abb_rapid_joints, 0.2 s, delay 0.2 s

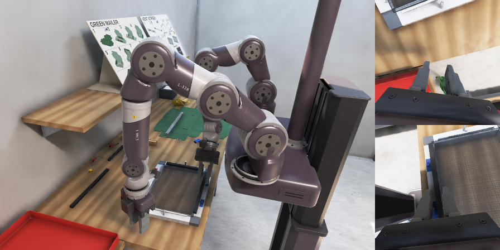R joints -9 22 73 102 -63 -45 155, 229 -20 46, 0 64 -77, 100 1 1, 24. L joints 16 52 -3 127 0 4 48, 369 279 75, 0 0 -100, -90 44 0, 35. Torso joints 827. Base. Camera 114 780 681, 21 -87 -44, -97 -25 4
T_ROB_R: MoveAbsJ [-8.7,22.5,73.1,101.5,-62.9,-45.2,154.5], vmax, fine, tool0;
T_ROB_R: g_MoveTo 23.8;
T_ROB_L: MoveAbsJ [16.2,51.7,-2.7,126.9,-0.4,4.0,47.9], vmax, fine, tool0;
T_ROB_L: g_MoveTo 35.0;
Set_torso [827.2];
Set_base [0.0,0.0,0.0];

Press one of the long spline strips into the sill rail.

T_ROB_R: MoveAbsJ [-16.9,23.6,72.4,100.4,-58.3,-48.9,158.4], vmax, fine, tool0;
T_ROB_R: g_MoveTo 0.0;
T_ROB_L: MoveAbsJ [16.2,51.8,-2.7,126.9,-0.5,4.0,47.9], vmax, fine, tool0;
Set_base [-0.1,-0.1,0.0];
